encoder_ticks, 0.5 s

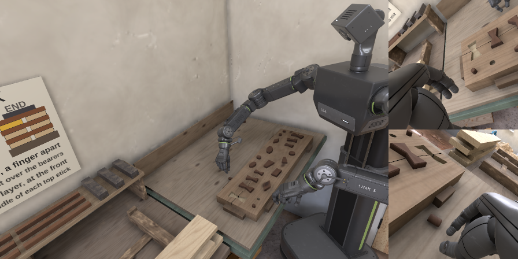R joints 47 48 -69 78 98 -39 -30, 538 -206 48, -11 20 -97, 73 68 5, 4, tips 13 28 105, 13 51 106, 6 37 62, -8 34 54, -18 33 49. L joints 35 60 -53 123 48 -55 23, 458 175 155, 4 -3 -100, -82 57 -5, 50, tips 13 -8 104, 20 -70 105, 6 -71 106, -8 -34 55, -18 -33 50. Torso joints 802. Base. Camera 884 708 837, -18 -86 -47, -96 27 -11
2583,2597,1258,2932,3159,1608,1701,4,13,28,105,13,51,106,6,37,62,-8,34,54,-18,33,49,2446,2733,1448,3446,2598,1428,2307,50,13,-8,104,20,-70,105,6,-71,106,-8,-34,55,-18,-33,50,802,0,0,2048

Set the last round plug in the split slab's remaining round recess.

2609,2448,1308,2679,3333,1391,1620,12,13,22,104,12,57,106,6,37,62,-8,33,55,-17,33,49,2445,2733,1448,3446,2598,1428,2307,50,12,-9,105,20,-70,105,6,-70,105,-8,-34,55,-18,-33,50,802,0,0,2048
